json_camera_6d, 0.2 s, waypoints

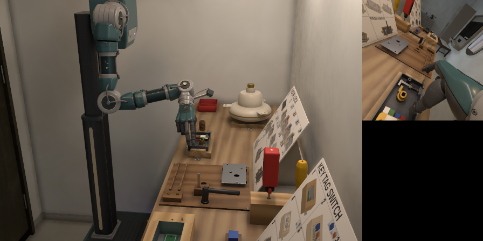R 46 75 1624, 14 98 14, -14 16 -98, 96, tips 15 -12 123, 23 102 126, 6 106 126, -10 41 66, -21 39 60. Base. Camera 693, -2 -94 -35
{"arm": {"position": [0.046, 0.075, 1.624], "rotation": [0.981, -0.115, -0.159, -0.140, 0.158, -0.978], "gripper": 0.096, "thumb": [0.015, -0.012, 0.123], "index": [0.023, 0.102, 0.126], "middle": [0.006, 0.106, 0.126], "ring": [-0.010, 0.041, 0.066], "little": [-0.021, 0.039, 0.060]}, "base": [0.000, 0.000, 0.000]}

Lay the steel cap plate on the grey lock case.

{"arm": {"position": [0.049, 0.068, 1.618], "rotation": [0.984, -0.126, -0.126, -0.106, 0.159, -0.982], "gripper": 0.096, "thumb": [0.015, -0.009, 0.124], "index": [0.023, 0.103, 0.126], "middle": [0.007, 0.103, 0.126], "ring": [-0.010, 0.041, 0.065], "little": [-0.021, 0.039, 0.060]}, "base": [0.000, 0.000, 0.000]}
